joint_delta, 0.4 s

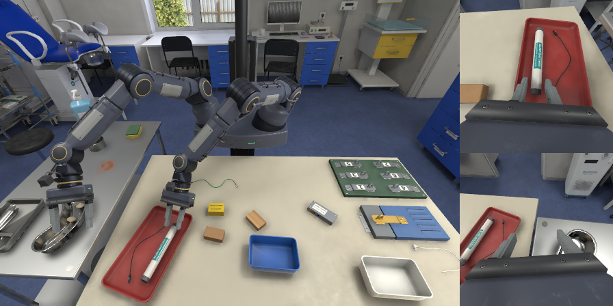R joints 14 56 -38 59 71 46 90, 691 -475 151, 69 17 -71, 24 -97 0, 85. L joints -37 83 5 65 84 -34 101, 598 -211 45, 68 -15 -72, -22 -98 0, 35. Torso joints 557. Base. Camera 996 58 729, -76 -10 -65, -10 99 -3

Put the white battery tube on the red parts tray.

L505342497688461497563544 B500500500
